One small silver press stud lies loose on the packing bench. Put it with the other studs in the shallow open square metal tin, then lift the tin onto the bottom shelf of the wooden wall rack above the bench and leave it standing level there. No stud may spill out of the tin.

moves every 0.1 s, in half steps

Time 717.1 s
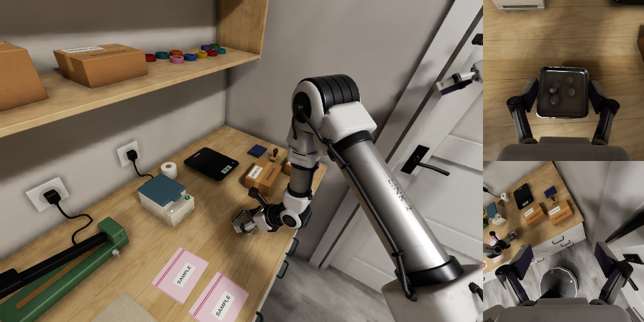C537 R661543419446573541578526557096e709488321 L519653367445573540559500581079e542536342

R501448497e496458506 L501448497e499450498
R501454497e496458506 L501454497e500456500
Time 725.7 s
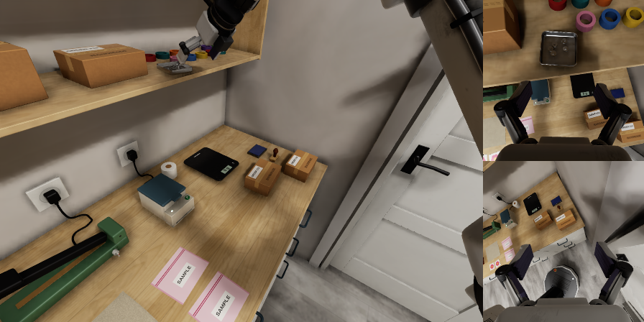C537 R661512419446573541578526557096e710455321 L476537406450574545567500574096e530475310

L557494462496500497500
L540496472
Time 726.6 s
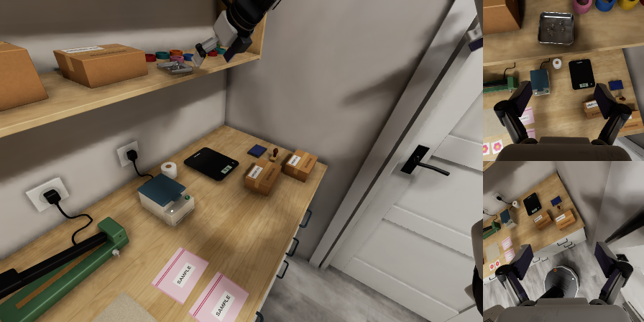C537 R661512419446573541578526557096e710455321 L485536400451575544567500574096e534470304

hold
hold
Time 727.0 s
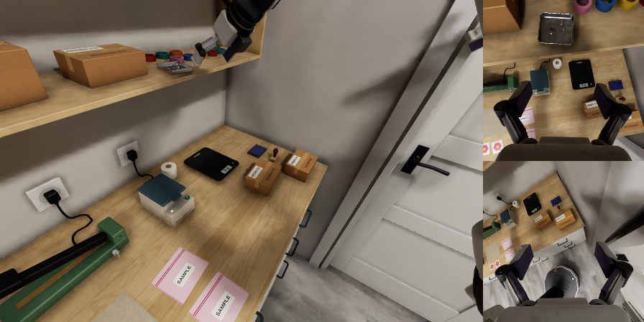C537 R661512419446573541578526557096e710455321 L485536400451575544567500574096e533470304

hold
hold
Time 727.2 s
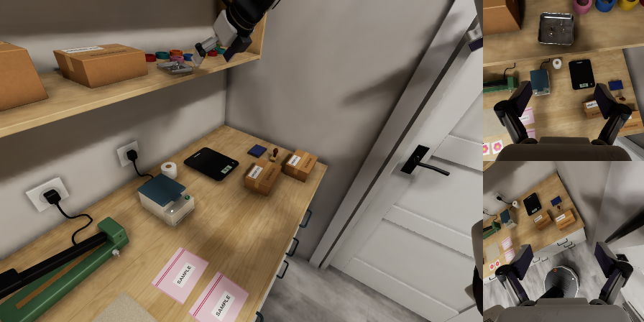C537 R661512419446573541578526557096e710455321 L484536400451575544567500574096e533470304

hold
hold
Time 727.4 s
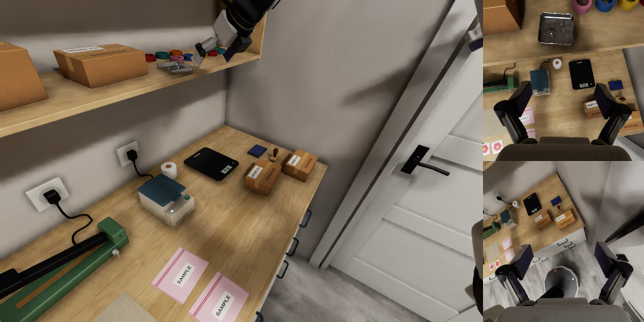C537 R661512419446573541578526557096e710455321 L485536400451575544567500574096e533470304

done
